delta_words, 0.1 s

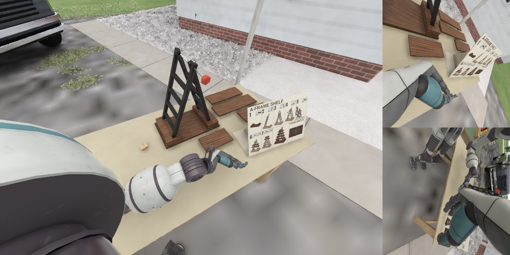R 646 339 23, 40 77 51, -91 38 15, 64, tips 22 16 154, 34 100 155, 9 100 155. L 218 608 286, 94 30 -18, 2 -56 -83, 0, tips 22 -48 153, 25 -67 155, 9 -56 79. Base. Head 34 50. Camera 1472, 0 77 64, 100 0 0

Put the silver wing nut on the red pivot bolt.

R left 39 up 3 away 29 ccw 4 tipright 1 close 5t500503500i500498500m500497500 L left 32 up 26 away 35 tipnear 7 ccw 1 tipright 2t503489497i502511496m500500500 B500500500
